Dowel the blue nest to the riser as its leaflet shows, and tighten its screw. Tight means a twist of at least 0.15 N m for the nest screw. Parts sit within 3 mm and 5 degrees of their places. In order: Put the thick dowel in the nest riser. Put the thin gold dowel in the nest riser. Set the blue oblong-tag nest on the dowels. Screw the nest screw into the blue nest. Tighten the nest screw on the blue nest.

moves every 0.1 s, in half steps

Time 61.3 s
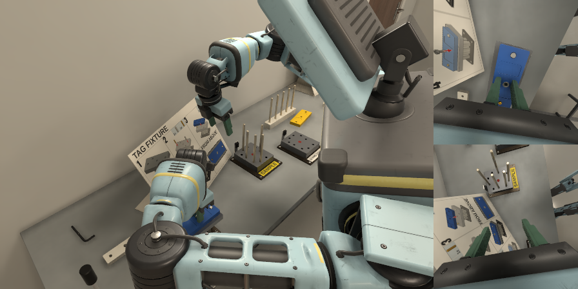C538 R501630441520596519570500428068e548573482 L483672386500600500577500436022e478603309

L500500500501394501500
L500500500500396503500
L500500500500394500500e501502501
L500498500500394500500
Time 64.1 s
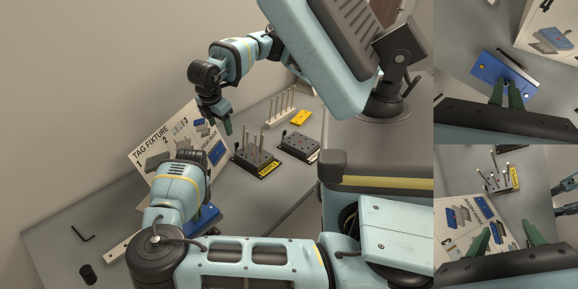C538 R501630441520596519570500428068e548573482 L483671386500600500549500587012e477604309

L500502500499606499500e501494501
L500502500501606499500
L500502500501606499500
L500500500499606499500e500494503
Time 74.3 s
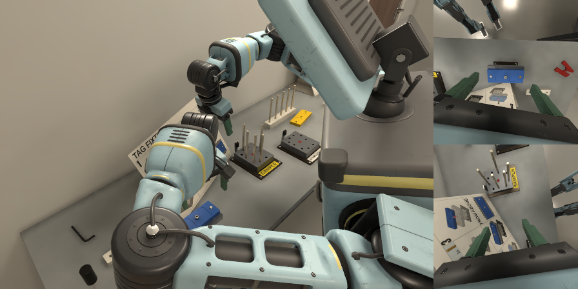C538 R501630441520596519570500428068e548573482 L491640378500600500415500447110e479583301

hold
hold
hold
hold
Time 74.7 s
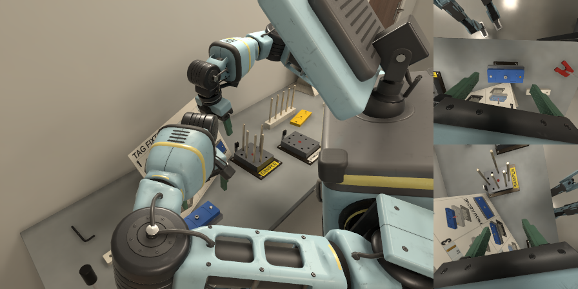C538 R501630441520596519570500428068e548573482 L491640378500600500415500447110e479583301

hold
hold
hold
hold
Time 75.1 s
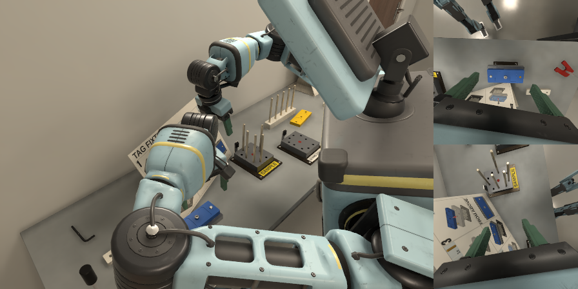C538 R501630441520596519570500428068e548573482 L491640378500600500415500447110e479583301

done
